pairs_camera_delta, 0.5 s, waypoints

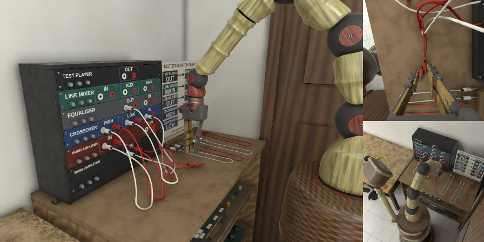R 44 108 1002, -6 98 20, -81 -16 56, 25. Base. Camera 461, 0 -96 -27

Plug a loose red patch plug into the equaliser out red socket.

position x=-14 y=+56 z=+7 rotation rx=-1.3 ry=-1.3 rz=+0.2 grip=-5 | base forward=+0 left=+0 turn_left=+0.0
